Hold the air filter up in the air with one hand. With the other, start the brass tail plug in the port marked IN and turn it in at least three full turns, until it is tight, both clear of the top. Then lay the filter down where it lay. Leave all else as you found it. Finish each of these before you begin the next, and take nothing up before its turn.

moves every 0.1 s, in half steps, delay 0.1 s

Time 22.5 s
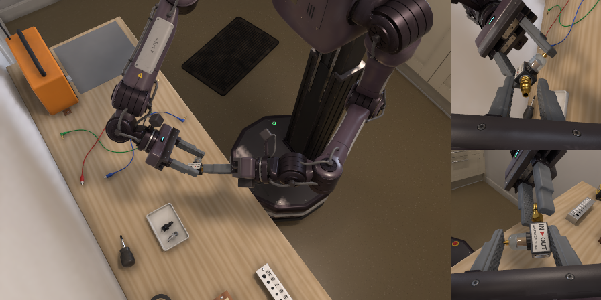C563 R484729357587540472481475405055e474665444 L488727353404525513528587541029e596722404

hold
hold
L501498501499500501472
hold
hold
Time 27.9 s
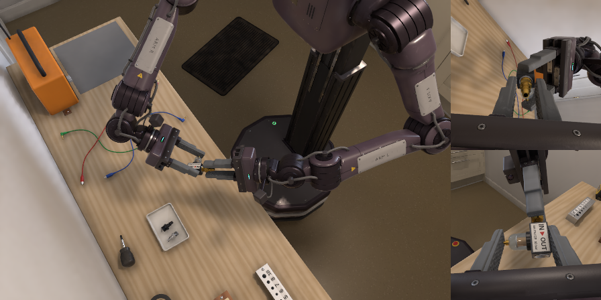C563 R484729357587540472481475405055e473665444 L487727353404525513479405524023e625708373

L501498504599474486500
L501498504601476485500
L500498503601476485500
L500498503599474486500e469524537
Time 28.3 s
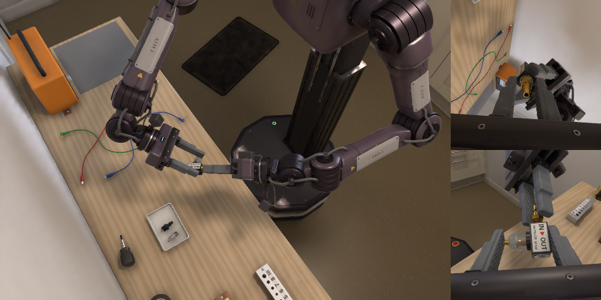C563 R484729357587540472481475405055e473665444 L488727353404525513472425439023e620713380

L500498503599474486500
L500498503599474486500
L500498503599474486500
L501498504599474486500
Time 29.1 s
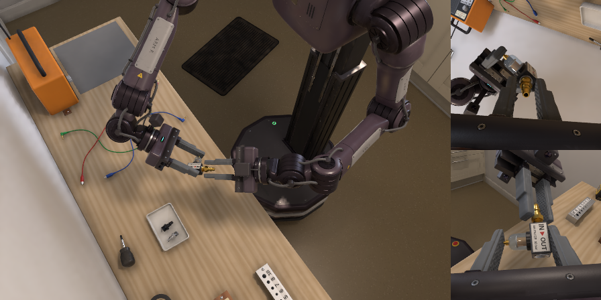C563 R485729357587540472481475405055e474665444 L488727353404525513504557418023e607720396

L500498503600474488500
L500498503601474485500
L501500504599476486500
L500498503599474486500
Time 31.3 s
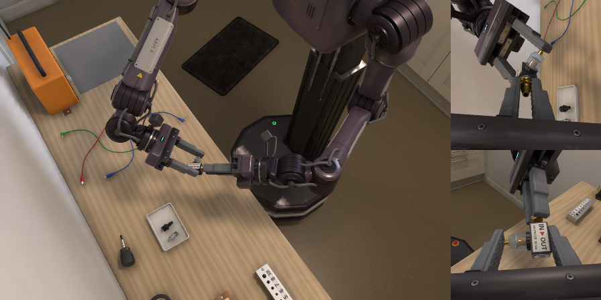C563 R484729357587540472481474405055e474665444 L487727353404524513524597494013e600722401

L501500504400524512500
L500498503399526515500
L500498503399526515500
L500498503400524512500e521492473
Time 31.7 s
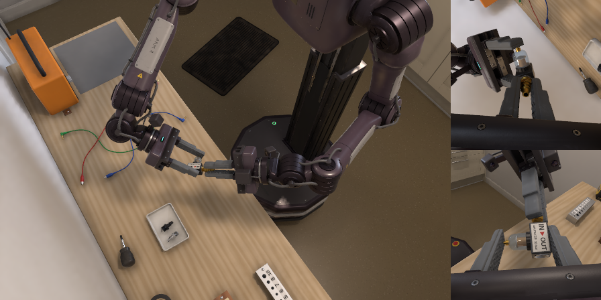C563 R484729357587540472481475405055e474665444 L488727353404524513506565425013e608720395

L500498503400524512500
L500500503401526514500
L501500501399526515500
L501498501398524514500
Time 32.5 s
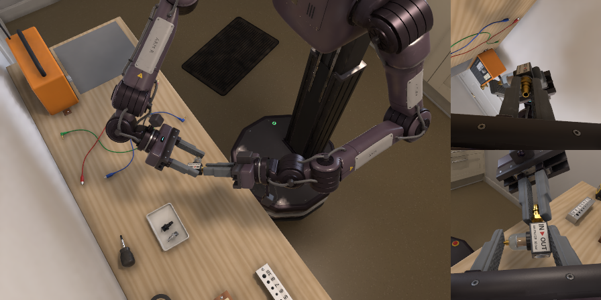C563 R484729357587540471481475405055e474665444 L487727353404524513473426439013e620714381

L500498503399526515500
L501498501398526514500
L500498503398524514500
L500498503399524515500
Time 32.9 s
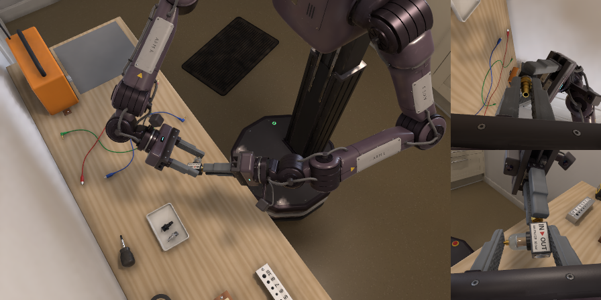C563 R484729357587540471481475405055e474665444 L487727353404525513477404514013e625708373

L500498503399526515500e507478465
L500498503401526514500
L500498503401526514500
L500498503399526515500
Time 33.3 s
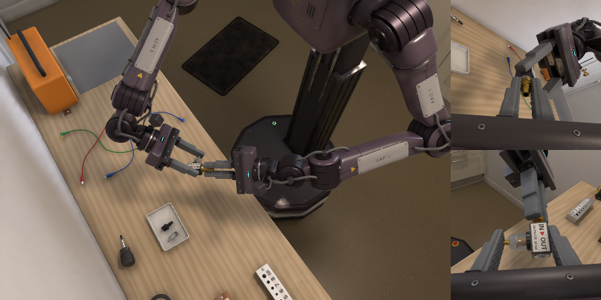C563 R484729357587540471481475405055e473665444 L487727353404525513496440580013e627702364

L500498503399526515500
L501498504415520511500
L501498504455510505500
hold
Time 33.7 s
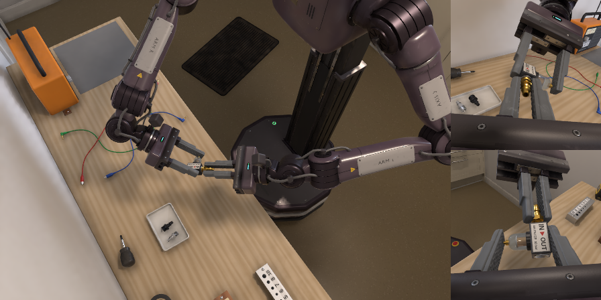C563 R484729357587540472481475405055e474665444 L487727353404525512514503599013e628696358

hold
L500498503500500500510
hold
hold
hold
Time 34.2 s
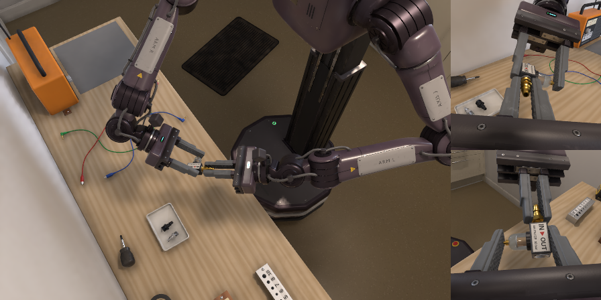C563 R484729357587540472481475405055e473665444 L487727353404525513514505599020e628696358

L501500504503500500500
L501498504535492496500e494518517
L501498501575480491500
L501500501595476485500
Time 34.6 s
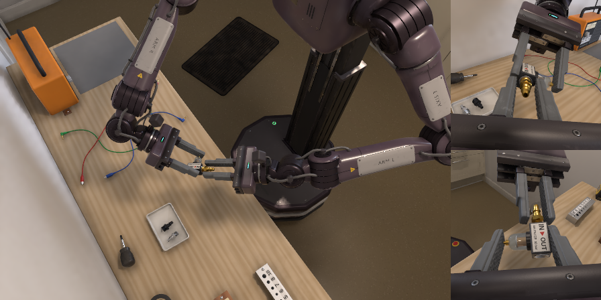C563 R484729357587540472481475405055e474665444 L487727353404524513510485598023e628699362

L501500504599476486500
L501498504599474486500
L500498503601474485500
L500498503601474485500e479532538
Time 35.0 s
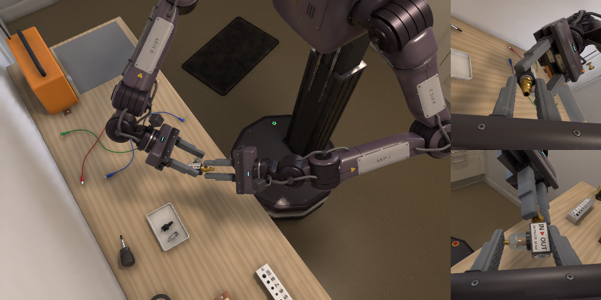C563 R484729357587540472481475405055e474665444 L487727353404524513488421560023e626705369

L500498503599474486500
L501498504599474486500
L501498504599474486500
L501498501599474486500
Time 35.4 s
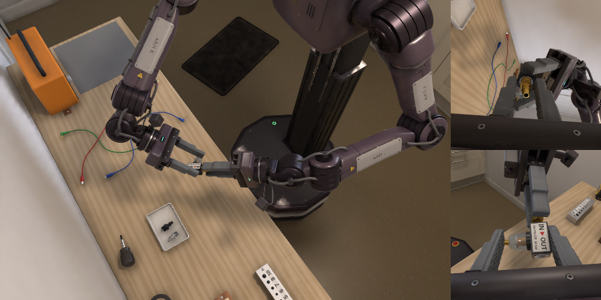C563 R484729357587540472481475405055e474665444 L487727353404524513474405485023e622711378

L501498501601476485500
L500498503601476485500e467524532
L500498503599474486500
L500498503599474486500
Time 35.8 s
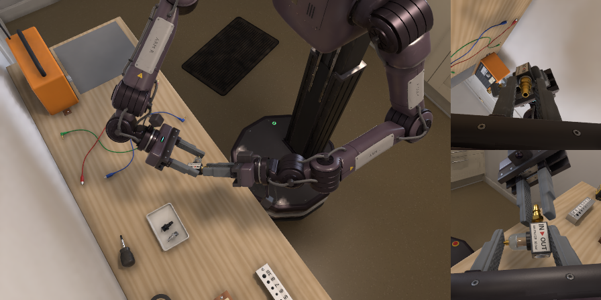C563 R485729357587540472481475405055e474665444 L487727353404525513476447419023e616716387

L500498503599474486500
L501498504599476486500
L501498504599476486500
L500498503601474485500
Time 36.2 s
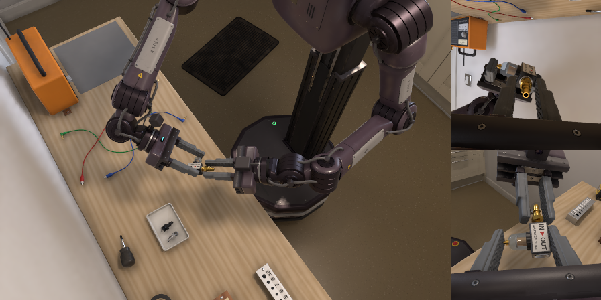C563 R484729357587540472481475405055e474665444 L487727353404524513492521403023e610719393

L500498503601474485500
L500498503599474486500
L500498503599474486500e459510524
L500498503600474488500
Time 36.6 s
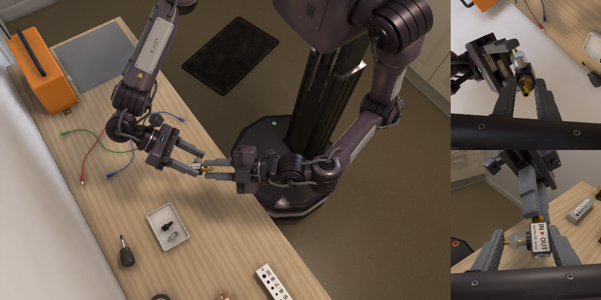C563 R484729357587540472481475405055e474665444 L487727353404525513514583446023e603721399

L500498503599474486500
L500498503599476486500
L503500503598476488500
L503498503565484492500
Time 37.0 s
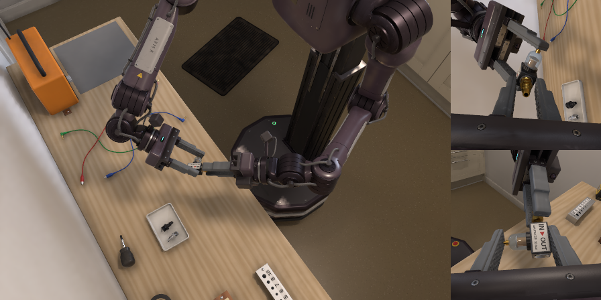C563 R484729357587540472481475405055e474665444 L487727353404524513527594523023e596722404

L500498503524494496500
hold
hold
L501498504500500500477
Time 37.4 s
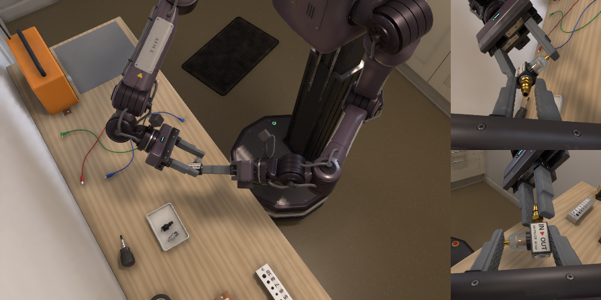C563 R484729357587540472481475405055e474665444 L487727353404525513528586542023e595722404

hold
hold
hold
L500498503496502501500
L500498503465510504500
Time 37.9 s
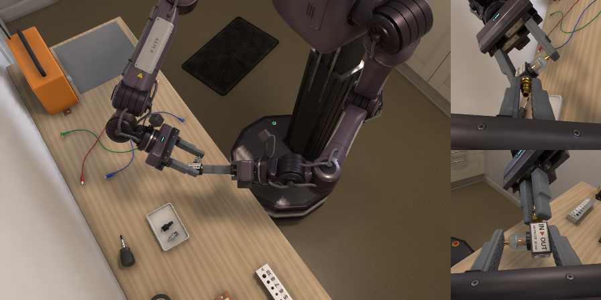C563 R484729357587540472481475405055e474665444 L487727353404525513528586542013e595722404

L500498503424518511500
L503498503404524514500
L503498503401526514500e521496476
L500498503401526514500
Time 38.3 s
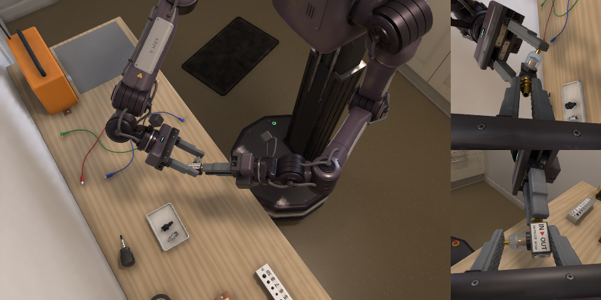C563 R485729357587540472481475405055e474665444 L487727353404525513523596484013e601722401

L500500503399526515500
L500498503398526513500
R503496506499500499500 L501498504400526512500
L503498503401524514500
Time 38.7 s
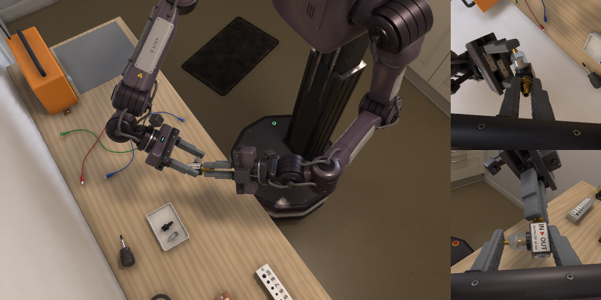C563 R484729357587540472481475405055e474665444 L487727353404525513504558418013e608720395

L501498501399526515500
L500498503399526515500
L500500503399524515500e521490470
L501498504401524514500
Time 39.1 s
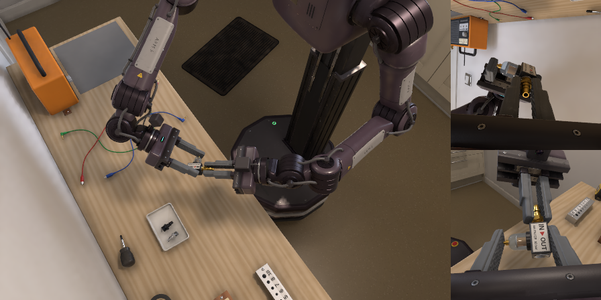C563 R484729357587540471481474405055e474665444 L487727353404524513483484403013e615717388

L500498503400526512500
L500498503398526514500
L501500501399524515500
L503498503401524514500e516482468
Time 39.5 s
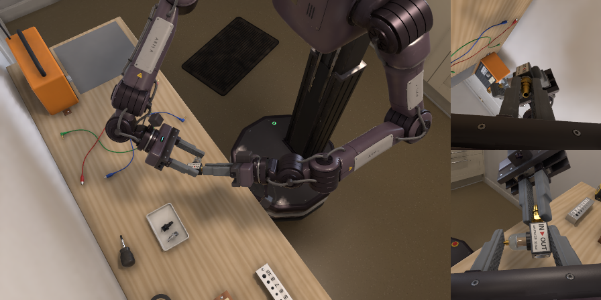C563 R484729357587540471481474405055e473665444 L487727353404525513472420447013e620713380

L501498501401526514500
L500498503399526515500
L500498503399524515500
L500498503399524515500
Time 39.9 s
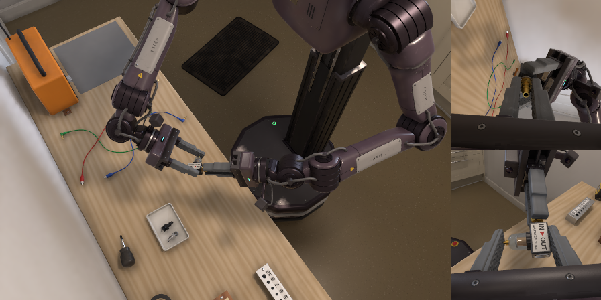C563 R484729357587540471481474405055e473665444 L487727353404525513479405523013e625707372

L500498503398526514500
L501498501398526514500e504476465
L500498503401526514500
L500498503401524514500
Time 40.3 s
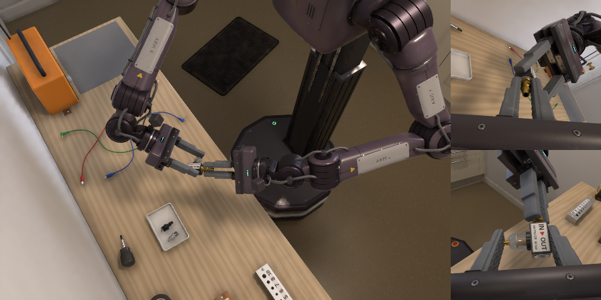C563 R484729357587540471481474405055e473665444 L487727353404525513499449586013e627701364

L501498504402524515500
L503498503433516509500
L501498501475506503500
hold
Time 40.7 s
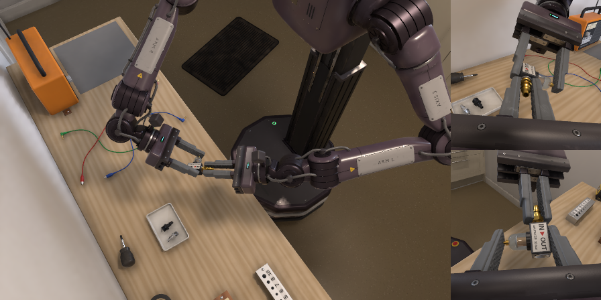C563 R485729357587540472481474405055e473665444 L487727353404525513514505599013e628697358

hold
L500498503500500500510
hold
hold
hold
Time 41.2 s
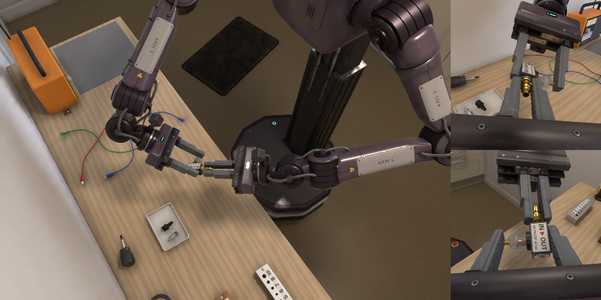C563 R484729357587540471481474405055e473665444 L487727353404525513515505599013e628697358

hold
hold
L501500504503498500500
L501500504535490496500
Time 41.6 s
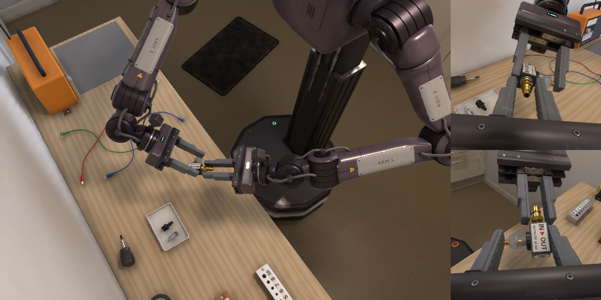C563 R484729357587540471481474405055e473665444 L487727353404525513514504599023e628697359

L501498504575482491500
L501498504595476488500e490532535
L501498504599474486500
L501498504601474485500
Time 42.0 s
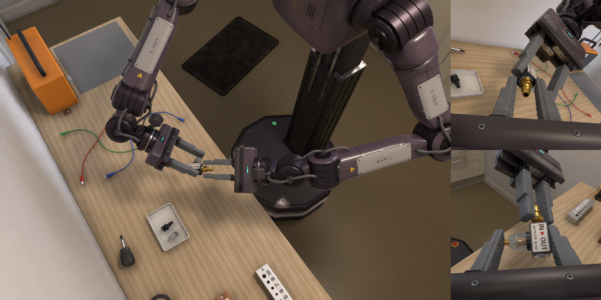C563 R484729357587540471481474405055e474665444 L487727353404524513496441581023e627703366

L501498501601476485500
L501498501599476486500e480532537
L500498503599474486500
L500498503599474486500
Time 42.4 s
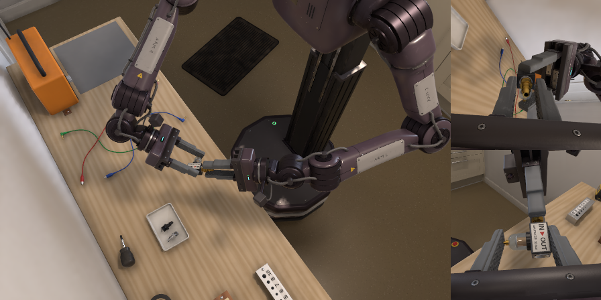C563 R485729357587540471481474405055e474665444 L487727353404524513477404514023e624709374

L500498503599474486500
L500498503601474485500
L500498503601476485500
L500498503599476486500
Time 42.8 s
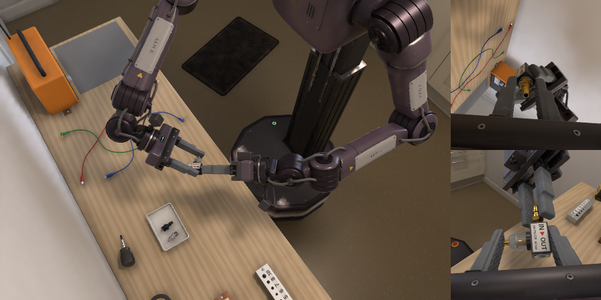C563 R484729357587540471481474405055e474665444 L487727353404524513473425439023e619714382

L500500503599474486500e467522535
L501498504599474486500
L501498504601474485500
L501498504599476486500
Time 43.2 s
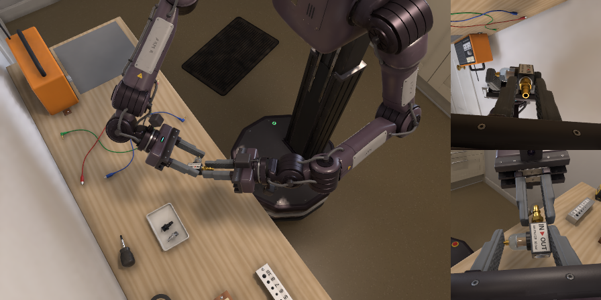C563 R484729357587540471481474405055e473665444 L487727353404525513485493401023e613718390

L500498503599476486500
L501498501599474486500
L501498501601474485500e462510527
L500498503599476486500
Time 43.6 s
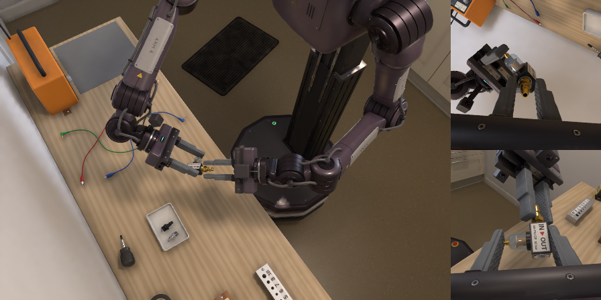C563 R484729357587540471481474405055e474665444 L487727353404525513507565424023e606721397

L499498504599476486500
L501498504601474485500
L501498501601474485500
L500498503599474486500
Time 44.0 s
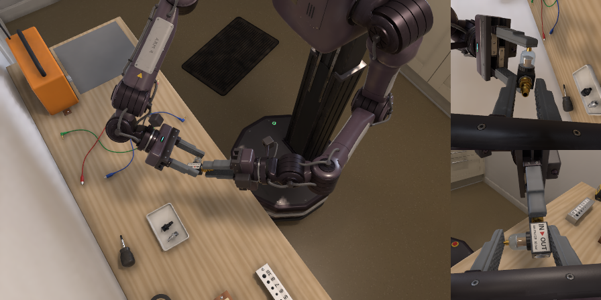C563 R484729357587540471481474405055e474665444 L487727353404525513524597493023e599722402

L500498503596474486500
L500498503565484492500
L501498504525494497500
hold
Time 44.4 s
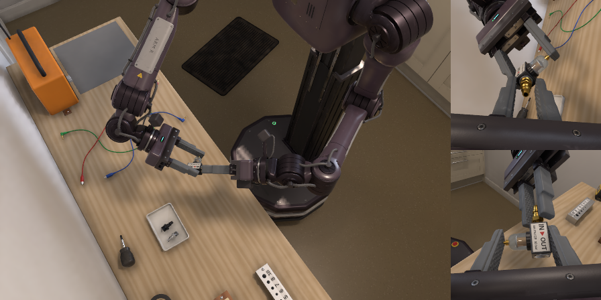C563 R484729357587540471481474405055e474665444 L487727353404525513528586543023e595722404

hold
L501498501497500500477
hold
L500500503500500500500
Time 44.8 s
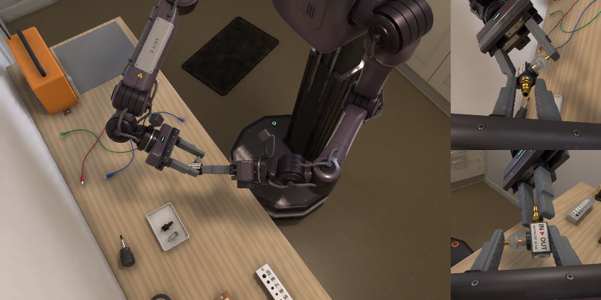C563 R484729357587540471481474405055e474665444 L487727353404525513528586542023e595722405

hold
hold
L501498504
L501498504497502500500
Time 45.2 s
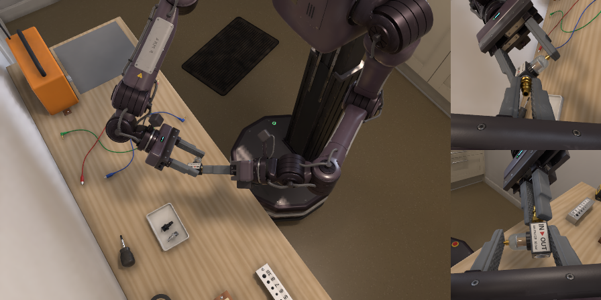C563 R484729357587540472481474405055e474665444 L487727353404525513528586542013e595722404

L501498504465510504500e500502492
L501498504424520511500
L501498504404526514500
L501498504398526514500
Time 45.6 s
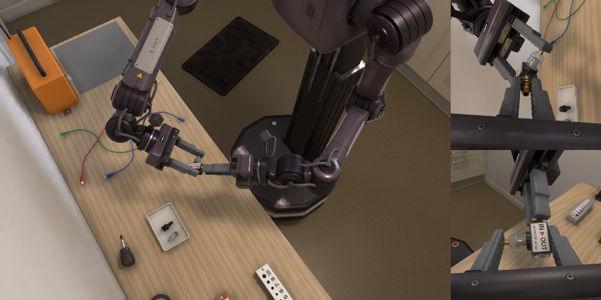C563 R484729357587540472481474405055e474665444 L487727353404525513524597494013e599722402

L501498504398526514500
L501500504398526514500
L500500503398526514500
L500500503398526514500
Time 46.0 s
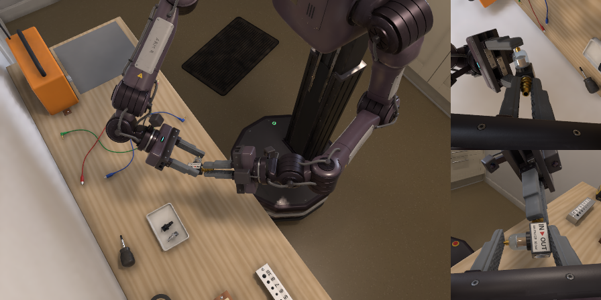C563 R484729357587540472481474405055e474665444 L487727353404524513506564424013e606721396

L500500503398526514500e523492469
L503500503398526514500
L501498504398526514500
L500500503398524514500
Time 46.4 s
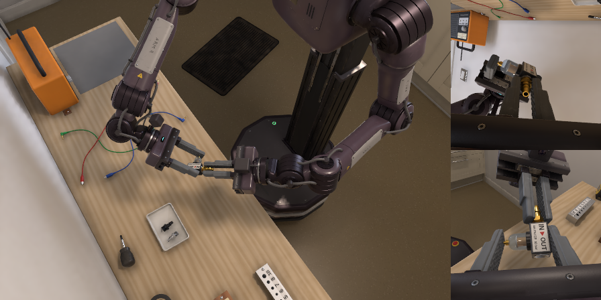C563 R484729357587540472481474405055e473665444 L487727353404524513484491402013e613718390

L500500503398524514500
L501498501398526514500
L501498501398526514500e519484465
L501500501398524514500
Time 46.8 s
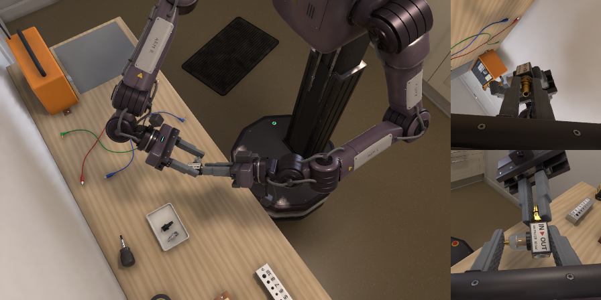C563 R485729357587540471481474405055e473665444 L487727353404524513472424442013e619714382

L500500503399524515500
L501498501399526515500
L501498501398526514500
L499498501398524514500
